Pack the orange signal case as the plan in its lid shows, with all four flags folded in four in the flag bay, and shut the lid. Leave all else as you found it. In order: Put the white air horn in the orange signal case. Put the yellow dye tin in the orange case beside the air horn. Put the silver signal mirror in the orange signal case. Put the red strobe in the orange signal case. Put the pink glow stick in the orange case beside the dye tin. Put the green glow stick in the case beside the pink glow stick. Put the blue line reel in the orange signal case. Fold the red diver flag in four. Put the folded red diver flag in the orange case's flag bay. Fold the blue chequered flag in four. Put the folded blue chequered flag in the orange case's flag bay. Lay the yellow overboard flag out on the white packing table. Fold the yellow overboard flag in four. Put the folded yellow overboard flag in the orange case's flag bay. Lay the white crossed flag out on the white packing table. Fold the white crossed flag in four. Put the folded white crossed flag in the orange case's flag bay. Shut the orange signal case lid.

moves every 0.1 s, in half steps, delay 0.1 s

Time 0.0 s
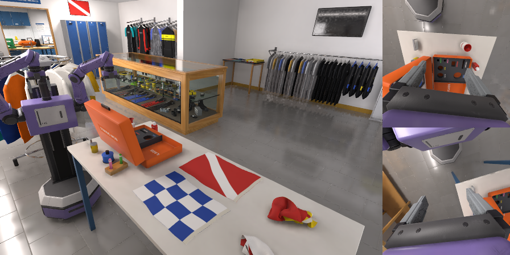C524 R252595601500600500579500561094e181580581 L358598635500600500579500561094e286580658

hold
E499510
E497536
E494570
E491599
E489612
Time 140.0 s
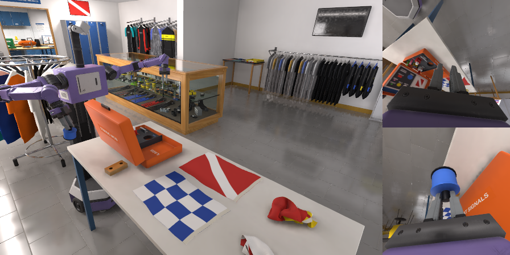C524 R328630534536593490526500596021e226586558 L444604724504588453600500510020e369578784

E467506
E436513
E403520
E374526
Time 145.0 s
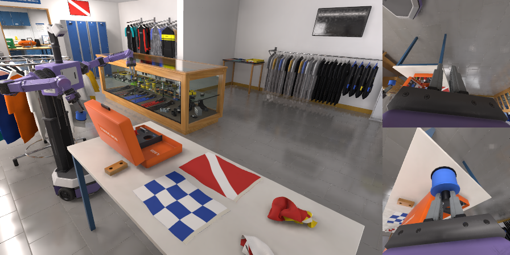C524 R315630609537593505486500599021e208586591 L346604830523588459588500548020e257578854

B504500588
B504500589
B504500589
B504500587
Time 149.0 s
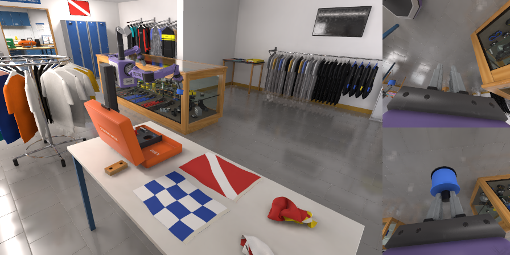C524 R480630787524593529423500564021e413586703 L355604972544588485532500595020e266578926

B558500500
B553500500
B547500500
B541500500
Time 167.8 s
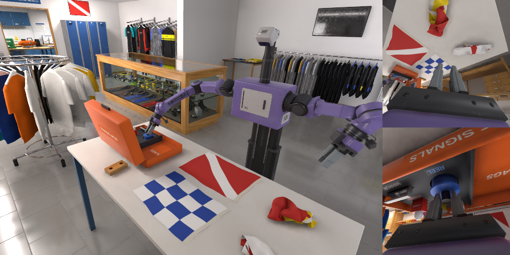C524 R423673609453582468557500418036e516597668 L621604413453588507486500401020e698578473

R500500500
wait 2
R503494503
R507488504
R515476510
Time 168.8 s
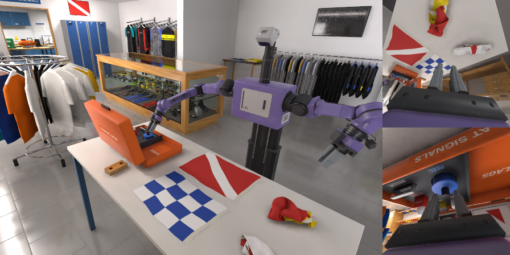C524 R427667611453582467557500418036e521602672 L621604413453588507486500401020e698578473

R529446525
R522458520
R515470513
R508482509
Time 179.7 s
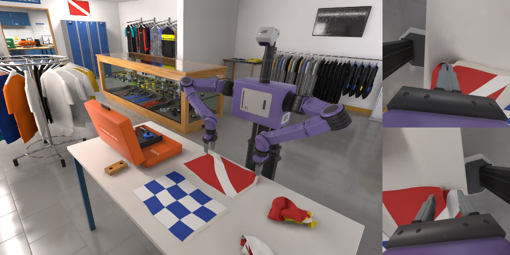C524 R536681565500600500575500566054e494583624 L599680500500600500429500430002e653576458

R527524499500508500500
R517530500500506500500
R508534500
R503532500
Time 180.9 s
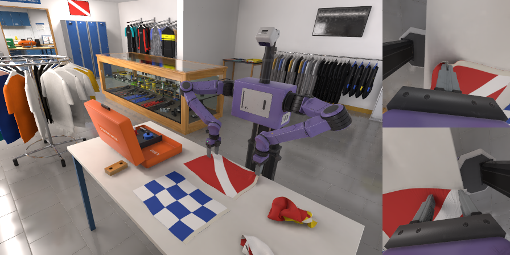C524 R541690565500600500579500561058e494589617 L599680500500600500429500430002e653576458

R500498500
R501494501500502500500
R504490504500504500500
R508488506500508500500
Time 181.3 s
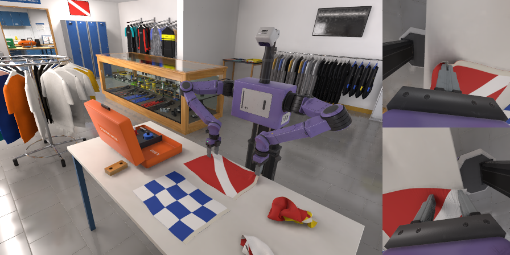C524 R541690565500600500579500561055e494589617 L599680500500600501429500430002e653576458

R513488507500512500500
R513496507500514500500
R511504506500514500500
R508510506500510500500
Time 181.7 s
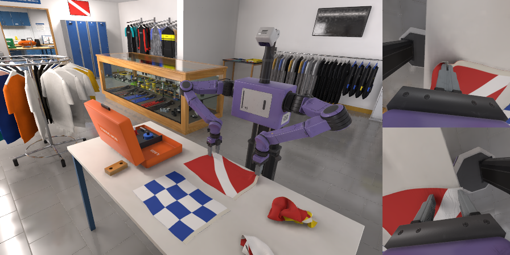C524 R543688566500600500583500556055e494588617 L599680500500600500429500430002e653576458

R506512503
R503512503500504500500
hold
R500506500
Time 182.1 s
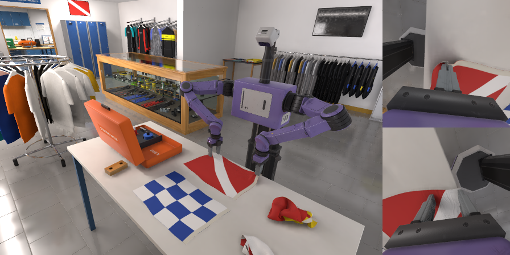C524 R544690566500600500585500553055e494589617 L599680500500600500429500430002e653576458

hold
hold
R500504500500500500490
R500504500500500500490
R500504500500500500490
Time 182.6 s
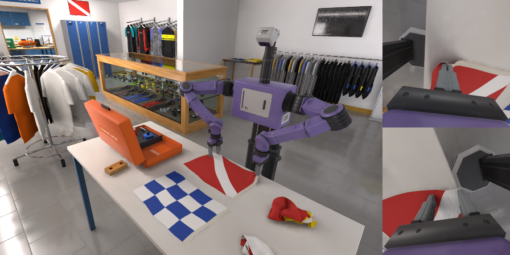C524 R544690566500600500585500552046e494589616 L599680500500600500429500430002e653576458

R500504500500500500494
hold
hold
R499504501500500500490
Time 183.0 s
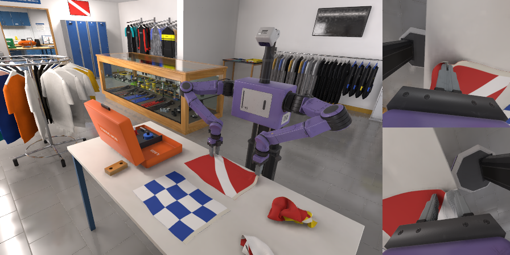C524 R544690566500600500585500552040e494589616 L599680500500600500429500430002e653576458

R499504501500500500490
R499504501500500500493
hold
hold
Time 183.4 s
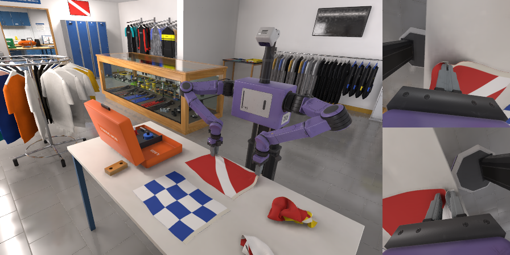C524 R544690566500600500585500552023e494589616 L599680500500600500429500430002e653576458

hold
R500504500500500500490
R500502500500500500490
R500502500500500500493
R500500500500500500493
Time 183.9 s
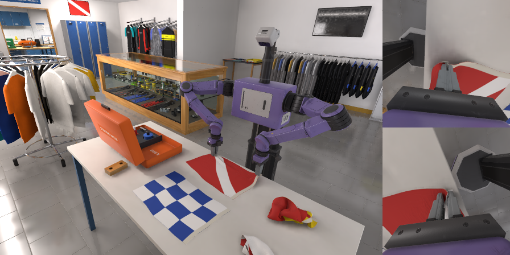C524 R544690566500600500585500552014e494589616 L599680500500600500429500430002e653576458

hold
R497500500500500500495
hold
hold
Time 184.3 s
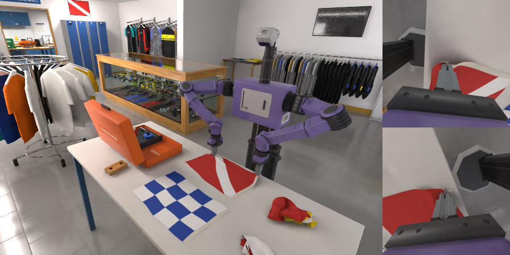C524 R544690566500600500585500552003e494589616 L599680500500600500429500430002e653576458

R500500500
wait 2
R500496500500498500500
R497492500500496500500 L500498500500502500500
R493482501500492500500 L500498500500504500500
R489472500500490500500 L500496500500506500500
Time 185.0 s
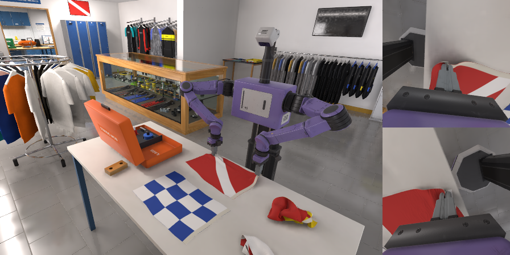C524 R543690566500600500585500553003e494589617 L599680500500600501429500430002e653576458

R484462498500488500500e498478530 L499492496500510500500
R480458497500488500500 L496488490500512500500
R476456495501490499500 L492482480500514500500
R473456492 L488476473500514500500
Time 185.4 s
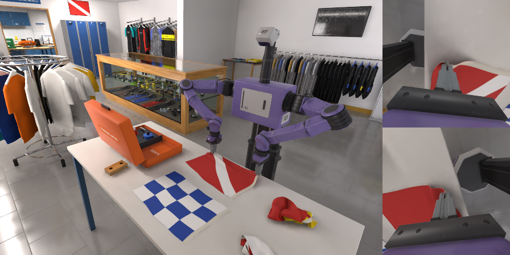C524 R541685566500600500582500558003e494586620 L599679499500600501426500433002e653575458

R471458489503496497500 L481472468503512497500
R468462489503498494500 L475468466503510494500
R465466486507500490500 L468468464506508492500
R461470485510500487500 L463468464507506487500e477488502
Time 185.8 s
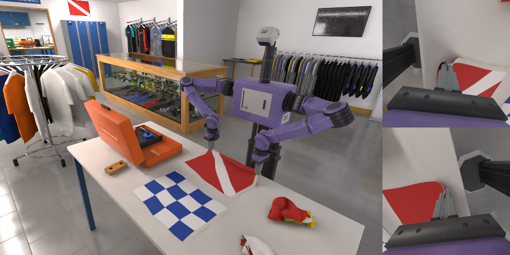C524 R537678565501600501580499560003e494582624 L596675495501600501421502438002e655572459

R459474484512500486500 L457472464510504485500e470490501
R458478482512500486500 L456476462512502483500
R457482481512500486500 L453482462513500485500
R455488479513500485500 L451486461513500485500
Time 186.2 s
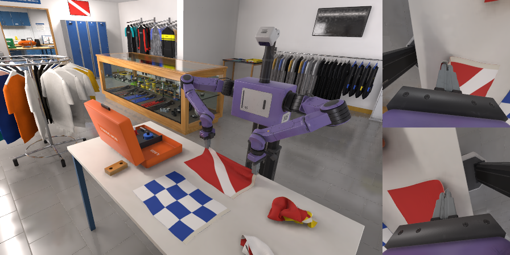C524 R531674563508600506580490560003e495579626 L590671489508599506420510441002e651570459

R457494478513500485500e498500483 L451492461513500485500
R458498476513500485500e498506474 L451496461512500483500
R460504475513500485500 L453504459510500485500
R461508474513500485500 L453510459510500485500
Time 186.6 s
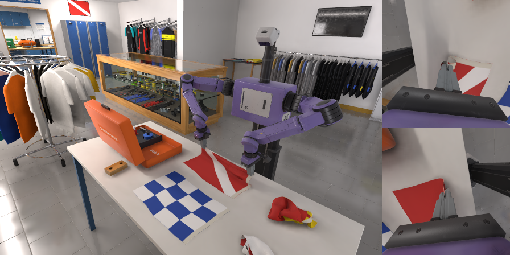C524 R525672559517598512578480559003e494579624 L582669484516598513422521442002e643571460

R462514475513500485500 L454516461510500485500
R462518475513500485500 L456522462512500483500
R464522477513500485500 L460526464512500483500
R467526479513500485500 L463532467510500482500
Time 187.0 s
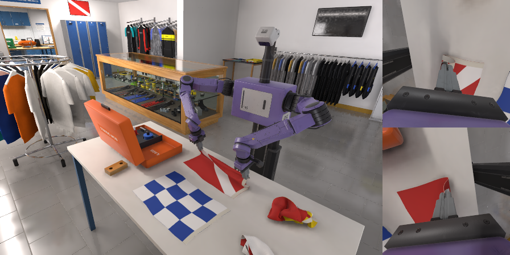C524 R519673555525595518576469557003e494580618 L575670478524595519424531443002e633574462

R471532481513498488500 L465538470510500485500
R473536484513498488500 L470542471509500486500
R475540485512498489500e504518463 L474548475507500487500e447562523
R479542487509500492500e505538462 L478552477506500489500e464546515
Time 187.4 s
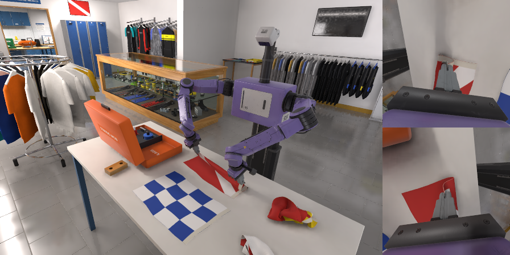C524 R514677551533591524573459555003e494583610 L568675474532591526427541445002e622581465

R483542491507500493500 L483552480e458560523
R486540494 L486548483502502493500
R489534497 L490540487
R492526500 L495530491
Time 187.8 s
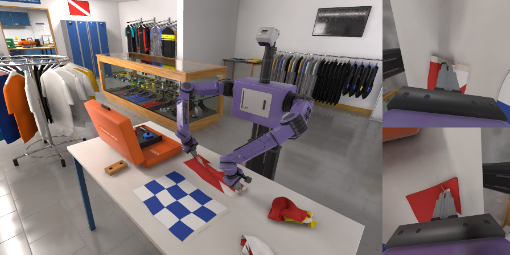C524 R511683549538589527571454553003e495588605 L565683471536589529429546447002e616590469

L499518493
R497508503
hold
R498504504
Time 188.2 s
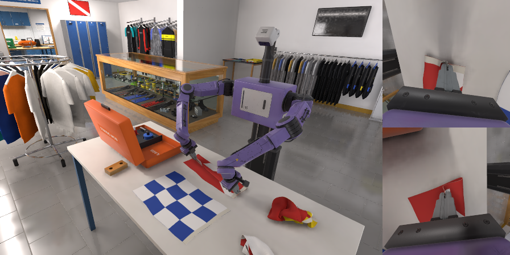C524 R510686549538588527571453553003e495590603 L564686471537588529429547448002e613594471

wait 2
R498504504504500499500 L504502496500500497500
L504502496502500496500
R498504504506500494500 L504504496503500492500
R497504503509498492500 L503504494504500490500
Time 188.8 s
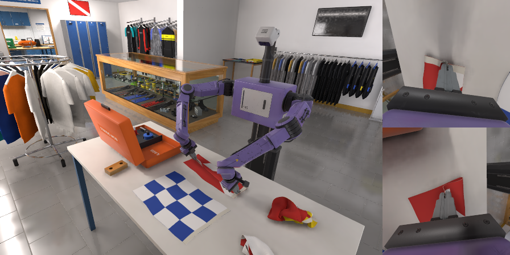C524 R510686549539588528570452553003e496590603 L564686470538588530430548448002e613594471

R496506501512498489500 L502504496506500486500
R496506501514498486500 L500504494509500483500
R496506501514500486500 L500504494509500483500
R497504503513500488500 L503504494510502485500
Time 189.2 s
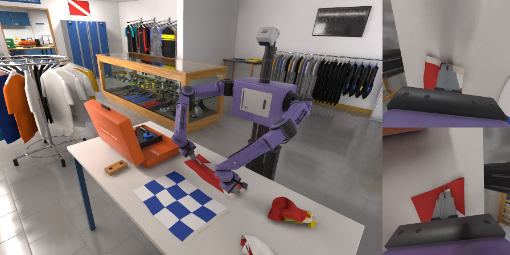C524 R510687548544584532567445550003e496592599 L563687470543584534433555450002e609598474

R497504503510500490500 L503502494507502487500
R498502504507498493517 L506500497504502490518
R504496510 L510496502
R514490512503498497535 L514490509500500497521
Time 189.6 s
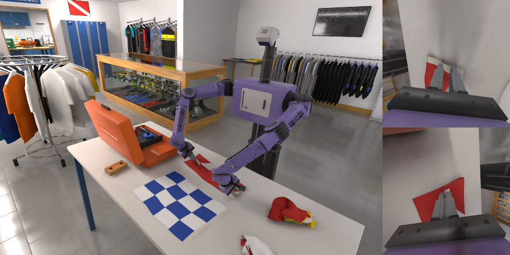C524 R509687548549579536564439548018e498595596 L563687470549579537436561453020e604604480

R518484516 L518486513
R519490515501500499521 L521490513500500500521
R517484515 L520484512
R518492516e492494524 L521490513
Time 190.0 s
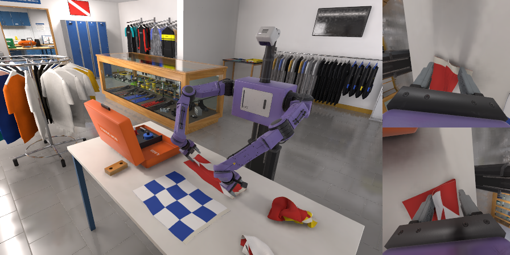C524 R512684550549579537563439548060e497593597 L566684472549579537436561453060e607600477

R514490512
hold
hold
L503498503
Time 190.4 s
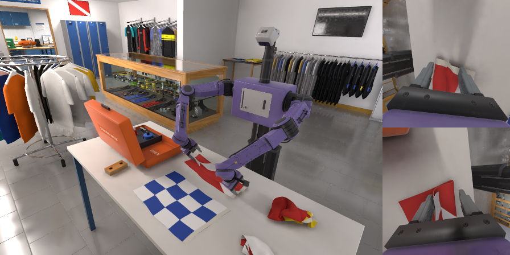C524 R514683552550579537563438547061e496592600 L568683473549579537436561453060e610596473

hold
hold
L500500500
hold
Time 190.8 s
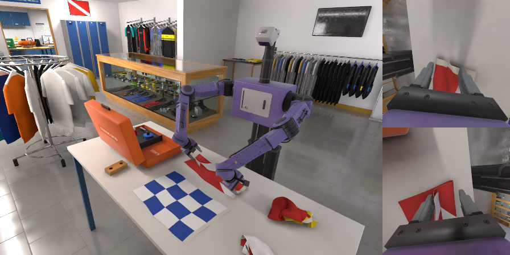C524 R514683552550579537563438547061e496592601 L568683473549579537437561453060e611596473

hold
R497496497 L499496499
R493492496 L496492496
R489484491 L489484491
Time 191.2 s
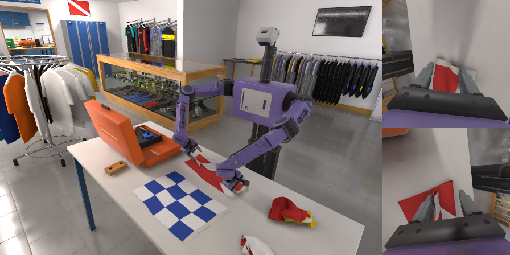C524 R514682552550579537563438547061e496592600 L568682473549579537437561453060e610596473

R486476488500500503497 L486476488500500500496
R478472483498500504500 L481472485499498501500
R471472478496500507489 L476472484496498504491
R462478475490498510500 L473478484490498510500
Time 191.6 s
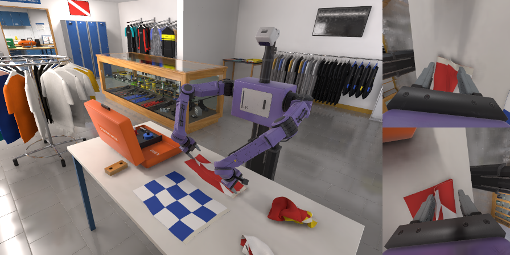C524 R512679550549579537564439548049e496590600 L566679471549579537437561453048e609595474

R457486472486498514489 L473486487486498514490
R453496471481496521500 L475496491481498521500
R453504471478496526493 L478504491478496526492e532468472
R458510474475496529500 L480510491475496529500e540468470
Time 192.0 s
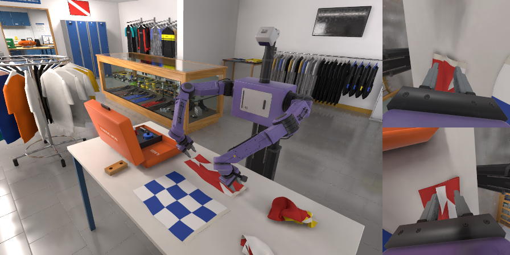C524 R505677546542585531567448552031e496587600 L562677469542585531433552448030e610592473

R467514479474498531494e494494534 L483514491474496531495
R476516484474498531500 L486516494474498533500
R485518490474500533494 L490518496474500533494
R490518496474500533500 L494518497474500533500
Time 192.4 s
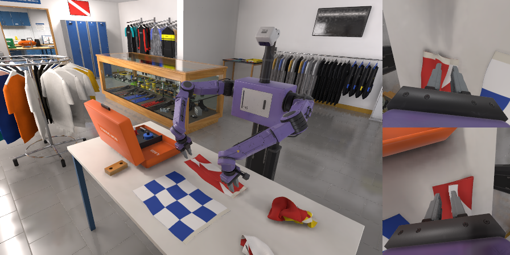C524 R500679543527594520573467559019e495586604 L559679468527594520427533441019e616587468

R493518496472500535496 L494516497474500533496
R497516494475500532500 L496516496475500532500
R497514494477500528500 L494514497478500529500
R499510496483500522500 L496510498484500524500
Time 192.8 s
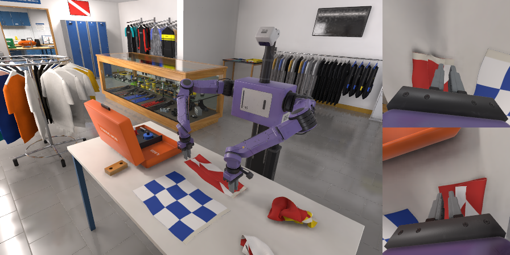C524 R498682542509599507578489562016e494584610 L558682468510599506423511438015e623582465

R499506499487500515500 L497508500488500517500
R499504499
hold
hold
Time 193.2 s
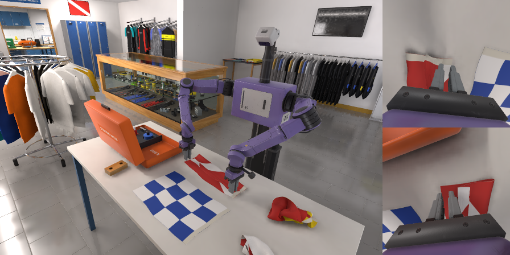C524 R498683542500600500578500562016e494583612 L558683467500600500422500437015e626579463

hold
hold
R500502500e498508507 L500502500500500500496
R500504500e500508503 L499504499500500500493e501510499
R499510501 L497510497
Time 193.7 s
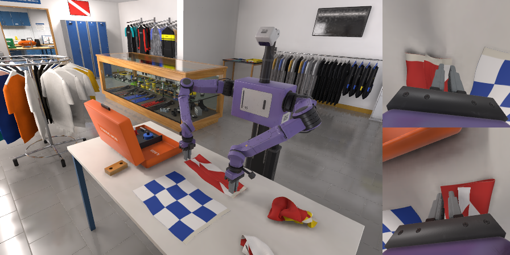C524 R498683542500600500578500562016e494583612 L558683467500600500422500437011e626579463

R499516501 L494514494500500500493
R500518500 L493518493
R499522499 L493520496
R499522499 L494522497
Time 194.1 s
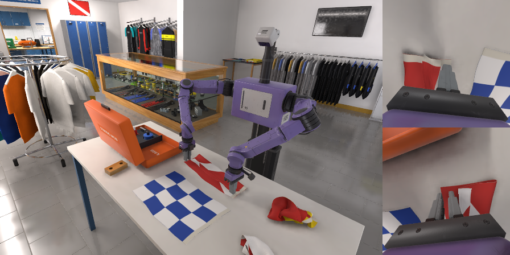C524 R498685542500600500578500563016e494585612 L557685467500600500422500437000e625581463

R500520500 L497520497
R500516500 L499518499
R500514500 L500514500
R500510500 L500512500
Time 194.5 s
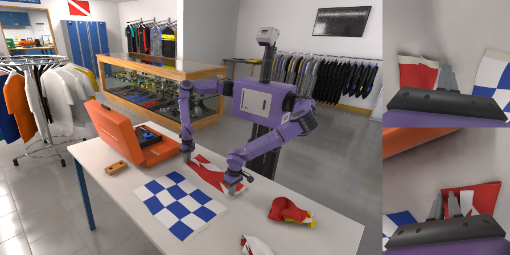C524 R498688542500600500578500562016e494586611 L556688466500600500422500437000e624584464

R500508500500500500507 L500508500500500500511
R503504503 L504504504
R507502504500500500512 L507502507500500500511
R510500507 L513500510
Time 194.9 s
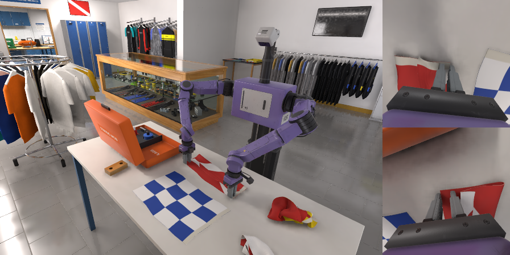C524 R498690542500600500578500562023e494587610 L556690466500600500422500437011e623585464

R511500509499500501508 L514500512500500500511
R511500509 L515500510
R511500509500500500508 L514500512500500500512
R510500510 L514500512
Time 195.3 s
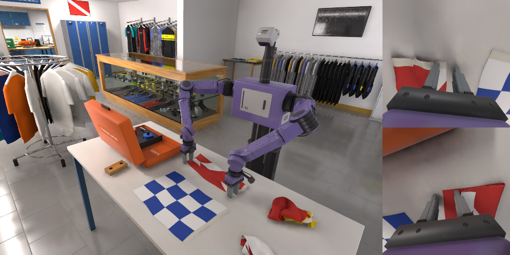C524 R499690543500600500578500562039e494586611 L558690468500600500422500437033e624583464

R511500509500500500509 L514500512500500500511
R511500509 L514500512
R511500509500500500500 L514500512
R507502507 L511502509
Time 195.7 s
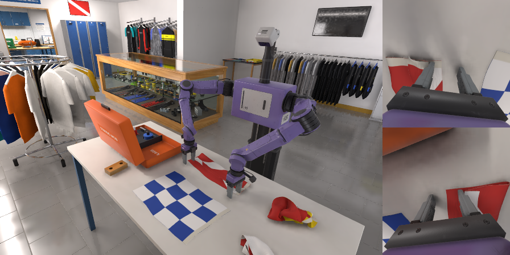C524 R501690544500600500578500563056e494586612 L560690470500600500422500437056e625582463

R504504504e500506506 L507504504
hold
hold
hold
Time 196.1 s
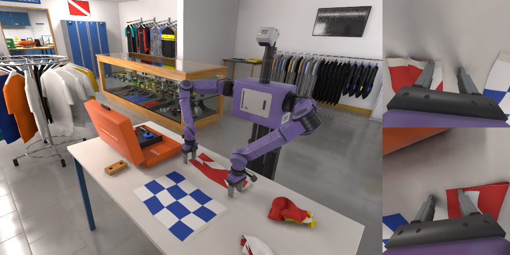C524 R502690545500600500578500562056e494586613 L562690471500600500422500437056e626582463

hold
R500500500 L500498500
R501496501500500500490 L501496501500500500487
R504494504 L504494504
R508496506500500500489 L508496509500500500475
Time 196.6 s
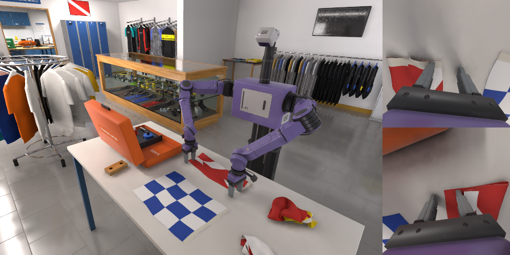C524 R502690545500600500578500562046e494586613 L562690471500600500422500437043e626582463

R510496507 L513496510
R511498509500500500490 L515498513500500500487e514498495
R513500510 L517500515e514498495
R513500510500500500490 L517500515500500500490
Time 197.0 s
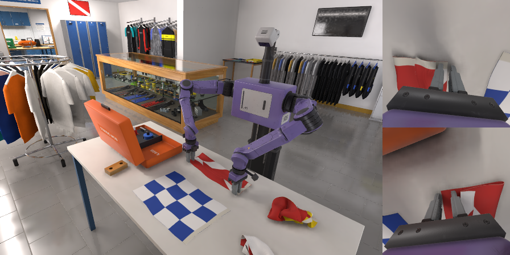C524 R503689546500600500578500562026e494586614 L564689472500600500422500437017e627581463

R514502512 L517500515
R513500510e500502508 L515500513
R510502507503500497500e500506506 L511502509504500496500
R504502504506500494500 L507504504509500489500
